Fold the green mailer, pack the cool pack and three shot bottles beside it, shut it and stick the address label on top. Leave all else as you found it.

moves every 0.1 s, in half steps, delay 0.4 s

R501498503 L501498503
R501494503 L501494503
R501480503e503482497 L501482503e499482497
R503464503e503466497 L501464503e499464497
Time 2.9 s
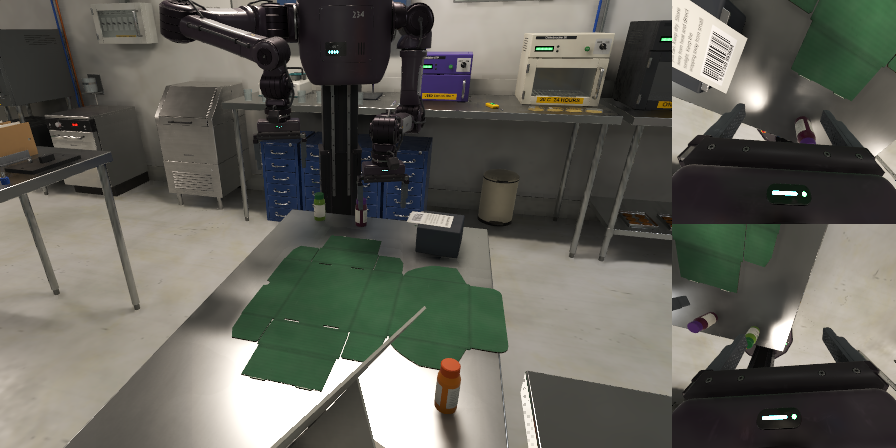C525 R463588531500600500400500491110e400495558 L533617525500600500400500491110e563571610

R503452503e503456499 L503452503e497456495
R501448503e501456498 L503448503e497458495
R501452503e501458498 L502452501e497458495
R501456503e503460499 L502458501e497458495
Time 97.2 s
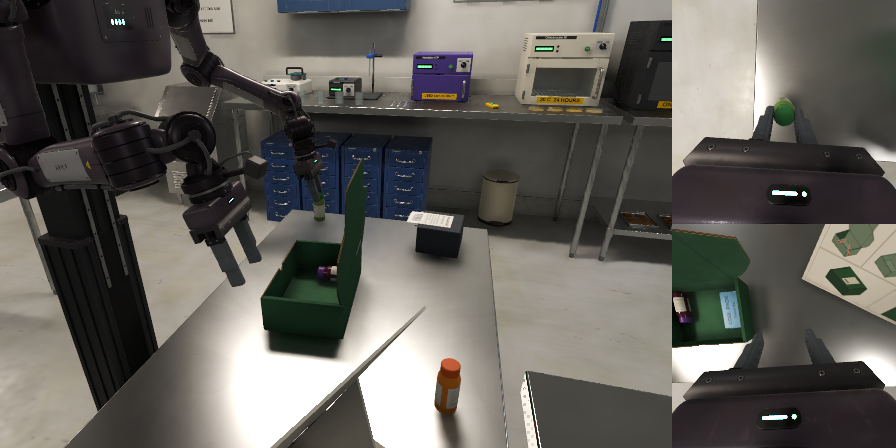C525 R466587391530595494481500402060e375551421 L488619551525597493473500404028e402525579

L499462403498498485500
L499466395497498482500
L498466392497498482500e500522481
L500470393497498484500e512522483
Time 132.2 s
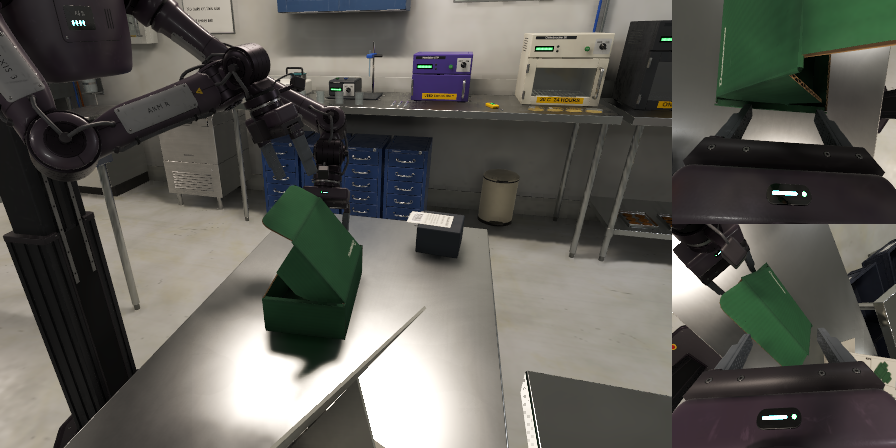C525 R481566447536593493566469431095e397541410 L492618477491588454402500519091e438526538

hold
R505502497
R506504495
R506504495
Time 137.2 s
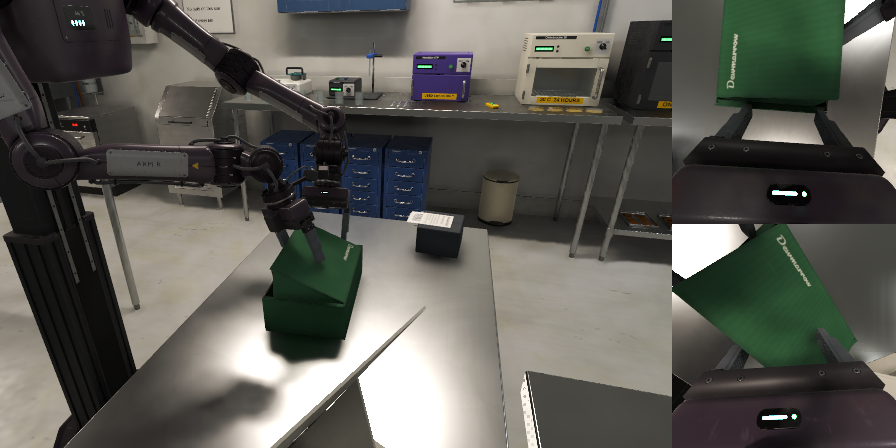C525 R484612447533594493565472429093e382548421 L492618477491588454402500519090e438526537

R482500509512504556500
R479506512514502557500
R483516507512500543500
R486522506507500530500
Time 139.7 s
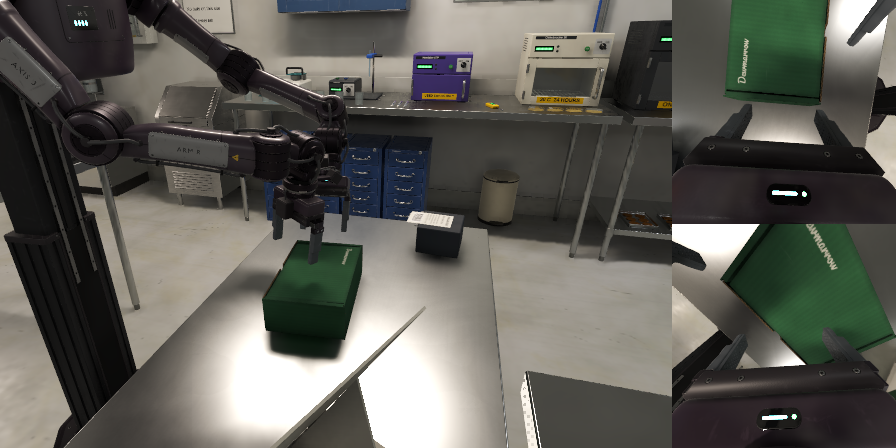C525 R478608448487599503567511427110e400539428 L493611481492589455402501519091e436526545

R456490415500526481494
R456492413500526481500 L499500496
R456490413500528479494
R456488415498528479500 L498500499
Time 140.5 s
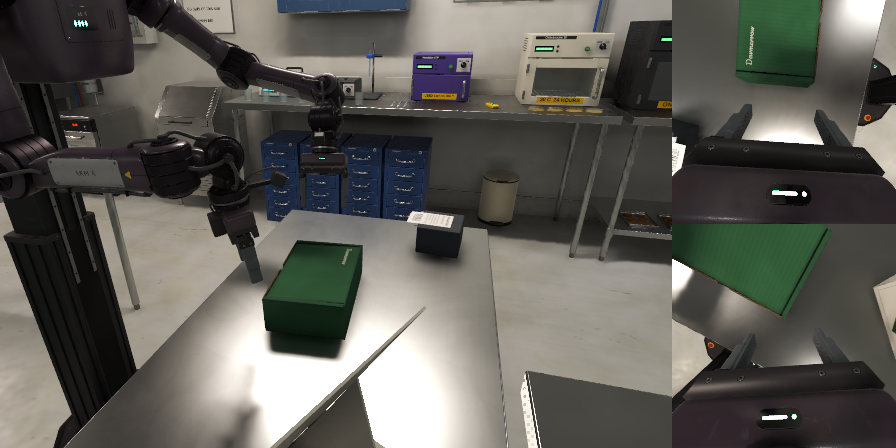C525 R460601415517599502536496407083e368551421 L493602491498592460402505518091e433525558

R461490425499524483500e443488474
R478494457499512491500e469492478
Re493498489
hold
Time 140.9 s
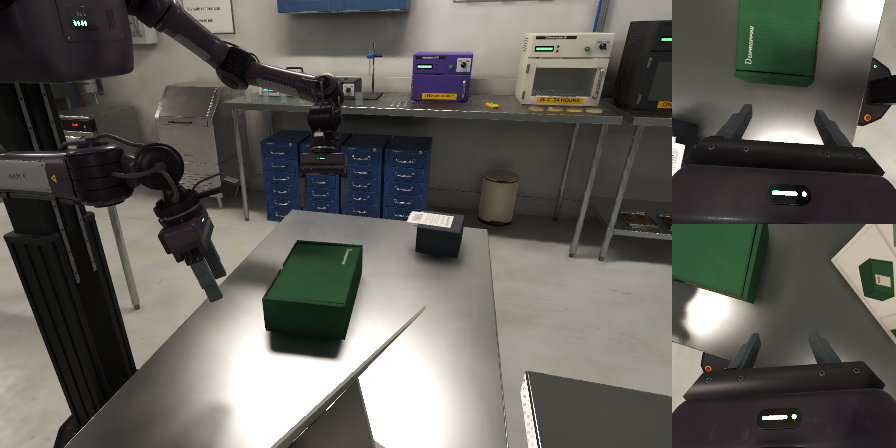C525 R450598396531595496514491401070e351551417 L493602492498592460402505518091e433525558

R499500502500500500500
hold
hold
hold
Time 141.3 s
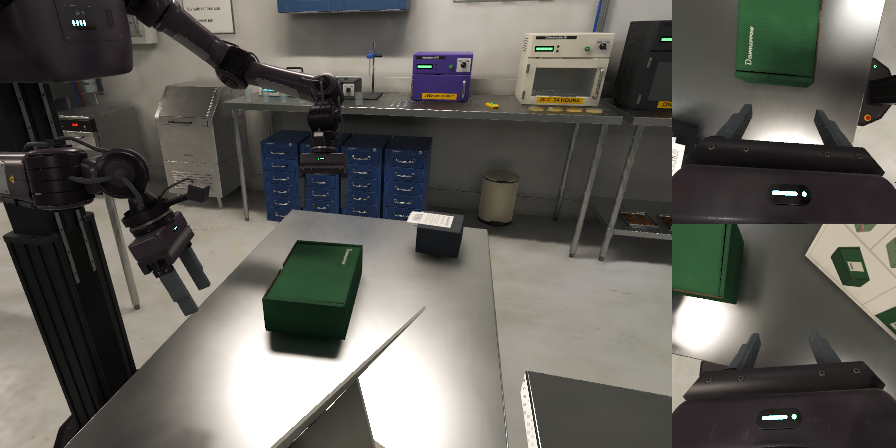C525 R446597388537593493506490401070e343550414 L493602491498592460402505518091e433525558

R495498503 L498498499
R492498504
R495498503 L500500500
L498500499
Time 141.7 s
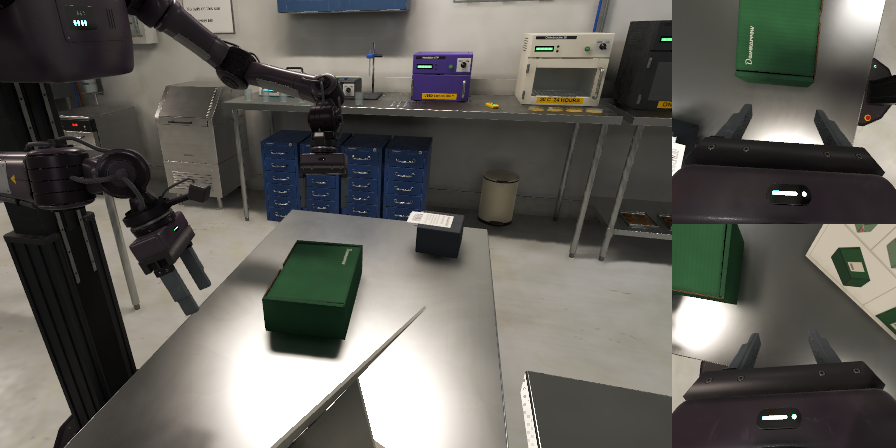C525 R447597389537593493506490401070e343550414 L493602491498592460402505518091e433525558

hold
hold
B501501499
B508505494
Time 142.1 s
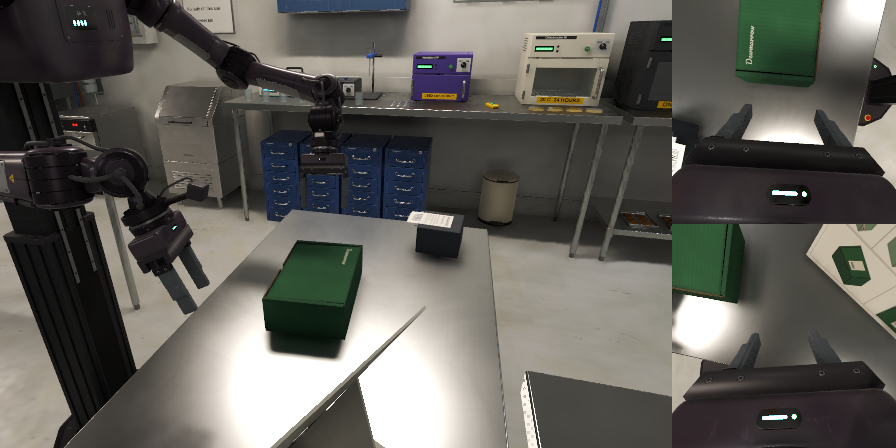C525 R446597389537593493506490401070e342550414 L493602491498592460402505518091e433525557

B520513485
B531520476
B536523472
L509504505 B535522474
B529518479
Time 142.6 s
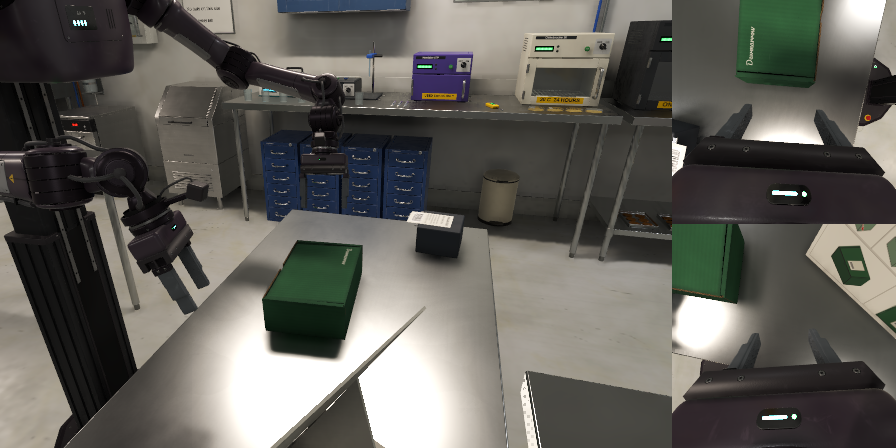C525 R446597389537593493505491401070e343550415 L493602491498592460402506519091e435525557

B517511487
hold
hold
hold
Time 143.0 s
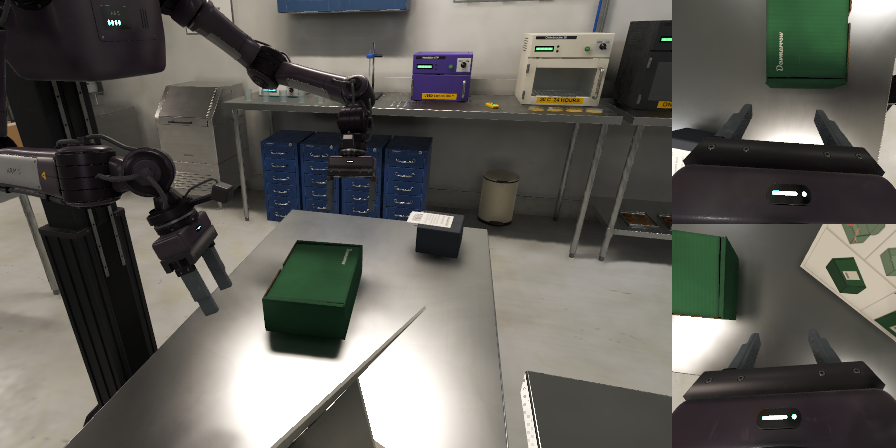C525 R457597388536593490497490401070e355550421 L512602486494591460404505526091e457525556

hold
hold
hold
hold
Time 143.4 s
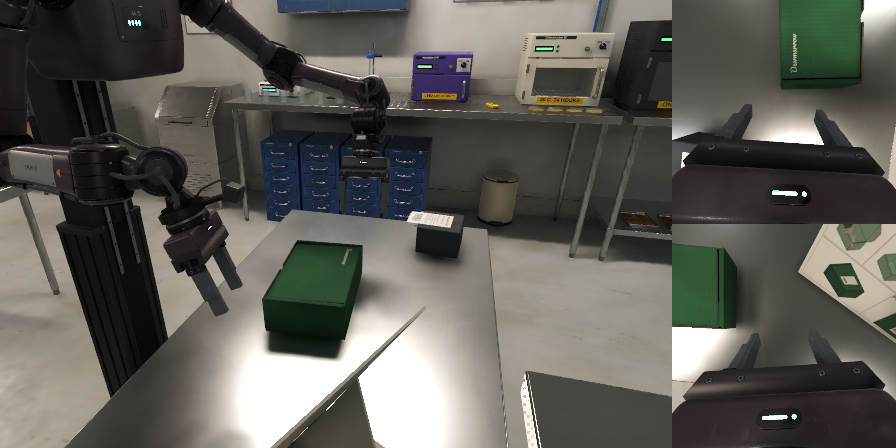C525 R458597388536593489495490401070e357549424 L516602484493592460404506529091e463525557

hold
hold
hold
L533500529507498483488
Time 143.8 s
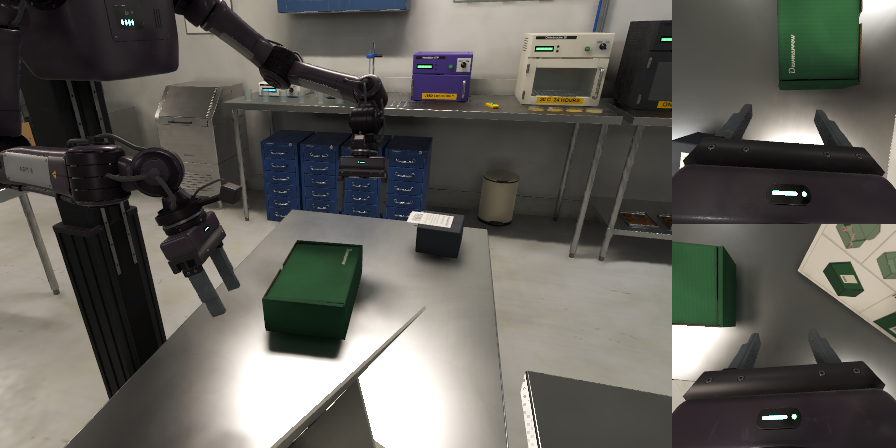C525 R458597387536593489495491401070e358550423 L516602484493592460404505529091e463525556

L568502557512498468476
L578502571513498464500
L576500570516496463464
L575496570516496463500
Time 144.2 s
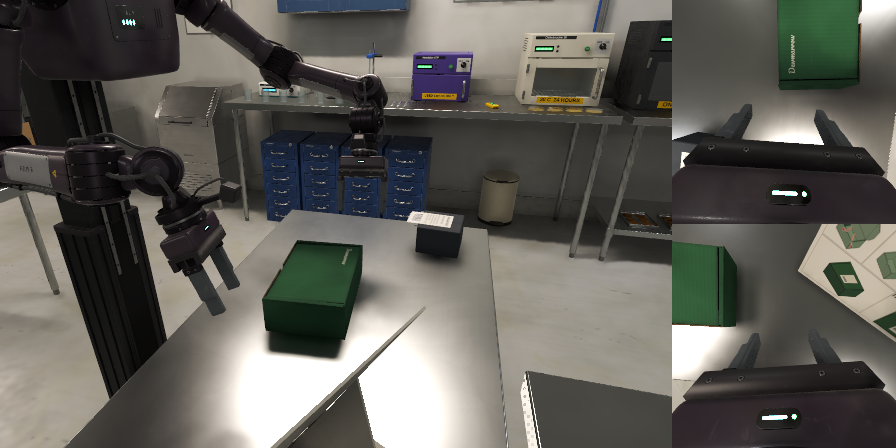C525 R458597388536593489495490401070e357550424 L516602484493592460404506529091e463525556

L573496567514496462474
L576496566514496461500
L569496560513498464500
L542496538509498478500
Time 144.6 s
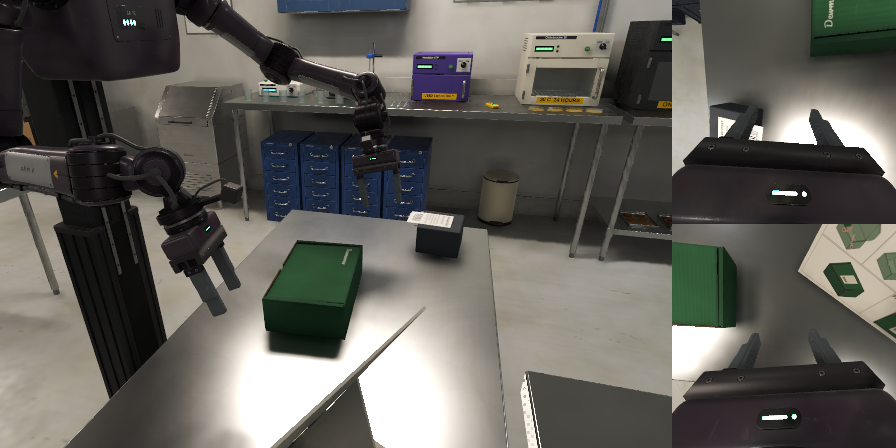C525 R458597388536593489495490401070e358550424 L532602498518594470408527528068e462522564

L512498514
hold
hold
hold
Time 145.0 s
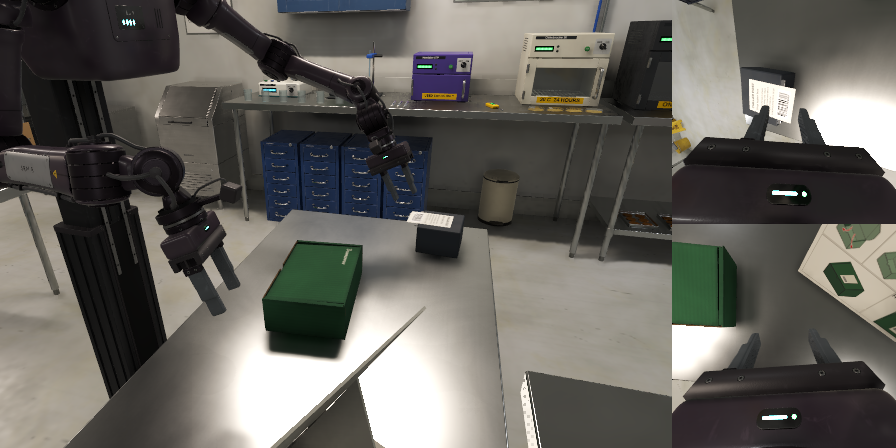C525 R458597388536593489495490401070e358550424 L549602512544588481418548531042e459520570

hold
L499498497
hold
hold
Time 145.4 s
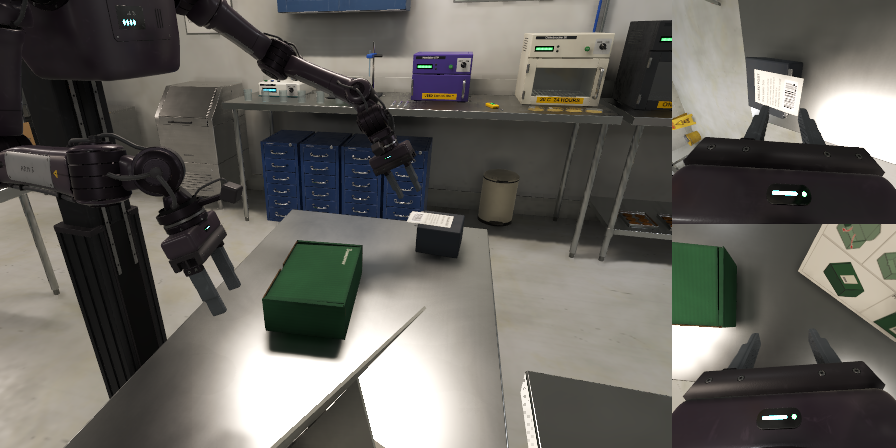C525 R458597388536593489495490401070e358550424 L551602514547587482419550531042e459520571

L498498499
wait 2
L501524496
L504552493500498500500
L505558491
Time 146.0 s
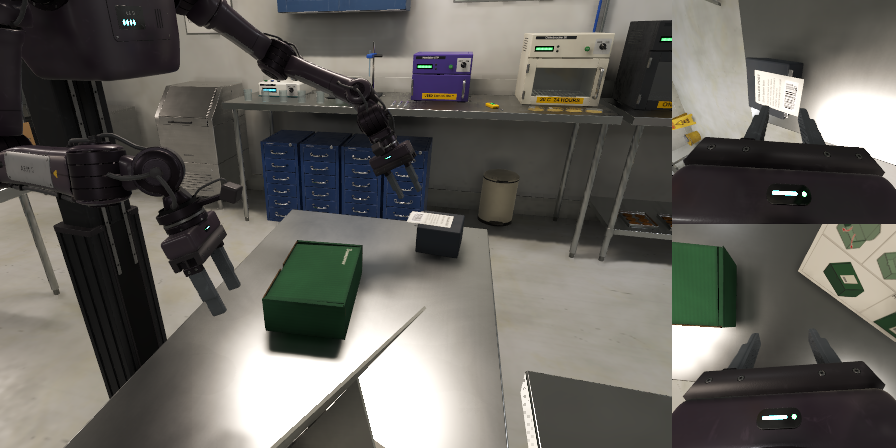C525 R458597388536593489495490401070e358550424 L551602514547587482419550531042e459520571

L505552491
L506544494
L508534496
L519518493
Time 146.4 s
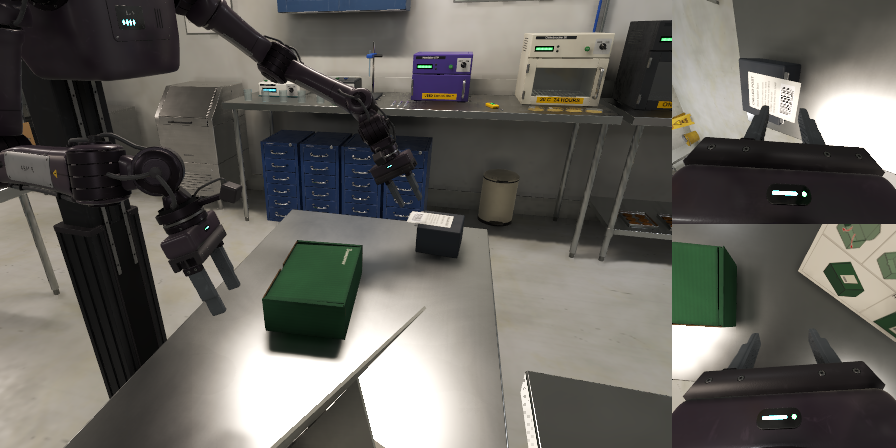C525 R458597388536593489495490401070e358550424 L552609513547587483419550530042e460522567

L524502489
L519488491
L509480497
L505476497
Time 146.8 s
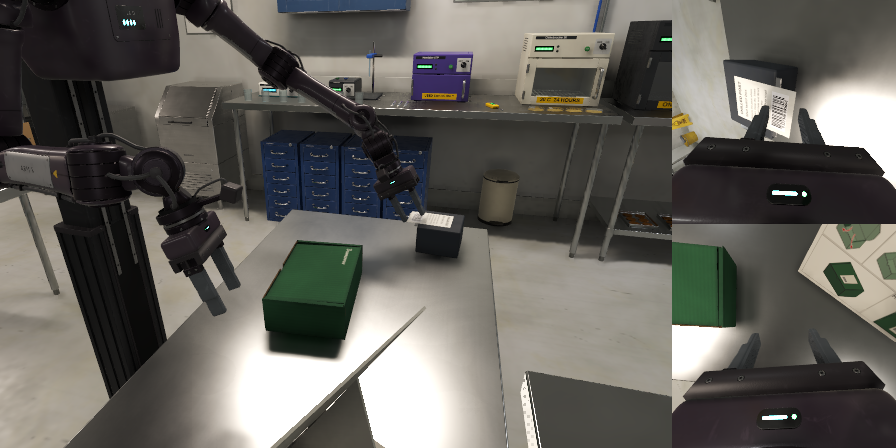C525 R458597388536593489495490401070e358550424 L554619511547587483419550530042e461525559

L500478500
L500478500
L500480500
L498486499
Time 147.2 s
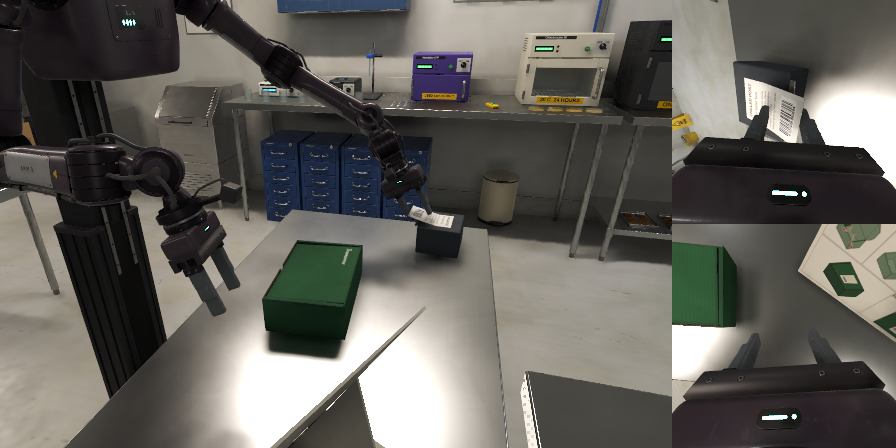C525 R458597387536593489495490401070e358550424 L558617510547587483419550530042e464524555

hold
hold
L498498499500500500460
L498498499500500500460
